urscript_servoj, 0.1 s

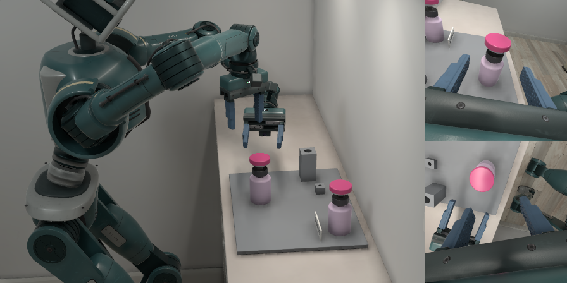R joints 129 29 -112 104 -57 82 125, 408 -96 233, 0 0 -100, -86 -51 0, 68. L joints 90 37 -110 93 0 39 -104, 453 -22 135, -13 -96 -26, -99 13 0, 76. Torso joints 346. Base. Camera 362 -1681 928, -2 90 -43, 100 0 -4
servoj([2.2570, 0.5018, -1.9546, 1.8159, -0.9970, 1.4311, 2.1887]) # right
rq_move(98) # right
servoj([1.5698, 0.6477, -1.9270, 1.6319, -0.0040, 0.6881, -1.8133]) # left
rq_move(79) # left
set_torso([0.346])
set_base([0.000, 0.000, 0.0000])

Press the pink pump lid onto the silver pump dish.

halt
